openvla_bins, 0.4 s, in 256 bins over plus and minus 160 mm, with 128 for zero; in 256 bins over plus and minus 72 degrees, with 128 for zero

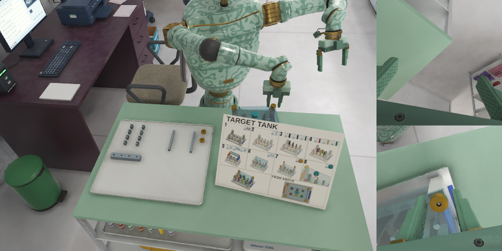R 388 -97 1342, 9 68 73, 98 5 -17, 36. L 639 -265 1310, 18 89 41, 96 -26 14, 110. Base. Camera 1056, -8 -68 -73

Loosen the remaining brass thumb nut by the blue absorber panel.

128 128 128 128 128 128 12 128 128 128 128 128 128 255 128 128 128
